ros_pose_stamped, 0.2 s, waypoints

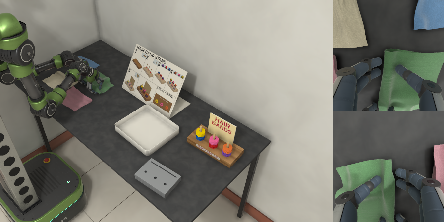R 535 -73 800, 11 0 -99, -99 5 -11, 28, tips 0 -23 146, 12 22 147, -12 22 147. L 547 48 800, 10 -1 -99, 99 -6 10, 27, tips 0 22 146, 12 -21 147, -12 -22 147. Base. Camera -388 -1565 2214, 52 50 -69, 69 -73 0
right_pose: {position: {x: 0.5350, y: -0.0732, z: 0.8004}, orientation: {x: -0.688, y: 0.724, z: -0.039, w: 0.037}}
right_gripper: {position: 0.0276}
right_thumb: {thumb_x: 0.0000, thumb_y: -0.0228, thumb_z: 0.1457}
right_index: {index_x: 0.0115, index_y: 0.0221, index_z: 0.1467}
right_middle: {middle_x: -0.0115, middle_y: 0.0218, middle_z: 0.1466}
left_pose: {position: {x: 0.5469, y: 0.0481, z: 0.8001}, orientation: {x: 0.728, y: 0.684, z: 0.034, w: 0.038}}
left_gripper: {position: 0.0265}
left_thumb: {thumb_x: 0.0000, thumb_y: 0.0221, thumb_z: 0.1455}
left_index: {index_x: 0.0115, index_y: -0.0213, index_z: 0.1465}
left_middle: {middle_x: -0.0115, middle_y: -0.0217, middle_z: 0.1465}
base: {forward: 0.0000, left: 0.0000, turn_left: 0.000}

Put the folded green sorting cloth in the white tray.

right_pose: {position: {x: 0.5357, y: -0.0733, z: 0.7996}, orientation: {x: -0.688, y: 0.724, z: -0.036, w: 0.034}}
right_gripper: {position: 0.0253}
right_thumb: {thumb_x: 0.0000, thumb_y: -0.0198, thumb_z: 0.1447}
right_index: {index_x: 0.0115, index_y: 0.0200, index_z: 0.1462}
right_middle: {middle_x: -0.0115, middle_y: 0.0202, middle_z: 0.1461}
left_pose: {position: {x: 0.5473, y: 0.0481, z: 0.8001}, orientation: {x: 0.728, y: 0.684, z: 0.034, w: 0.038}}
left_gripper: {position: 0.0248}
left_thumb: {thumb_x: 0.0000, thumb_y: 0.0196, thumb_z: 0.1445}
left_index: {index_x: 0.0115, index_y: -0.0200, index_z: 0.1461}
left_middle: {middle_x: -0.0115, middle_y: -0.0202, middle_z: 0.1460}
